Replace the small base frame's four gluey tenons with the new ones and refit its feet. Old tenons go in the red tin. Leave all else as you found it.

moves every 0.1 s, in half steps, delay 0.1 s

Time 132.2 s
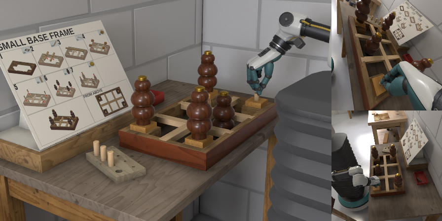C520 R575618621500600501401500488000t517547622i525549625m506543622r490541560l479540554e650573568

R494502497t503526485i492482491m498490493r500501499l500501499
R493490495t503527485
R492476494t503522488i494486493m499494495l500501500
R492462494t500501498i498502499m501511501r500500502l501499502
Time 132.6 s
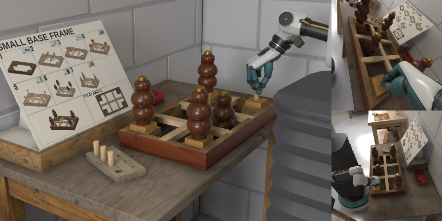C520 R574618621500600500401500488000t516547622i525548625m506543622r490542559l479541553e652572568

R493458495t499490502i498508500m501515503r499500504l500499503
R496466496t499471503i500522500m501527503r499500504l500500504
R500480497t499459504i500532500m502537504r500500502l500500503
Rt499458502i500534501m500537502r500500502
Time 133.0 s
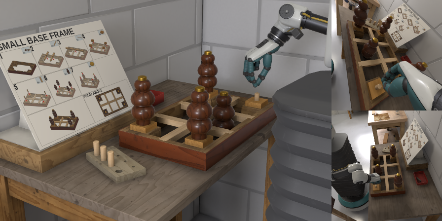C520 R573611620500600500401500488004t516539623i524559625m506557624r490542562l478540556e653569570

Ri499525499m499525500r500500502l500500501
R499498499i499513499l500499501
Rr500499501
Rr500499501
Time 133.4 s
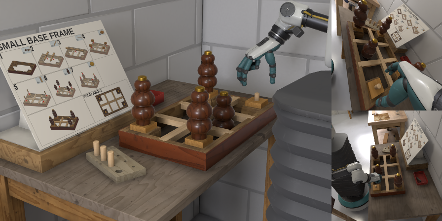C520 R573610620500600500401500488081t515499625i524594625m506595625r490542564l478540558e654568570

Rl501500501
Rr500499501
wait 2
R485488484500496500500
R470478468500492500500
R454470453500490500500
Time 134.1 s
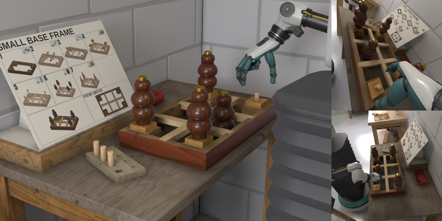C520 R572610619500600500401500487084t515497625i524596625m506596625r490540566l479539560e653569570

R444468443500488500500
R436464434500486500500
R432464429500484500500
R429468426500482500500
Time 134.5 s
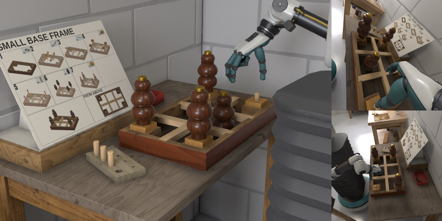C520 R561603608500600500402500479084t515497625i524596625m506596625r490540566l479539560e644576567

R429474426500482500500
R436486434500486500500
R447498443500488500500
R466512460500492500500
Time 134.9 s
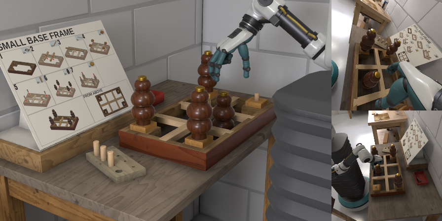C520 R547599593500600500406500467084t515497625i524596625m506596625r490540566l479539560e623586559

R482520478500496500500
R495516491500498500500
hold
hold
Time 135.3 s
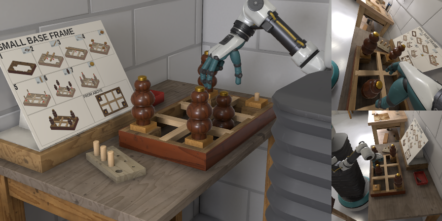C520 R542602588500600500407500463084t515497625i524596625m506596625r490540566l479539560e615590553

hold
hold
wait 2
R499518496
R500540494
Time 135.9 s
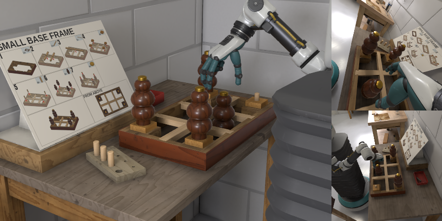C520 R542602588500600500407500463084t515497625i524596625m506596625r490540566l479539560e616590553

R500562494
R500574497
R500572497
R500558497
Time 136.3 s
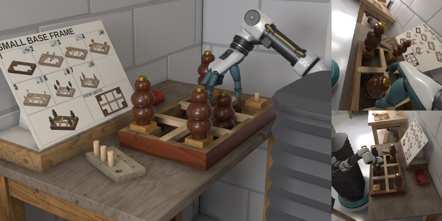C520 R542615587500600500407500463084t515497625i524596625m506596625r490540566l479539560e617593547

R500536497
R500518497
R499506499
hold
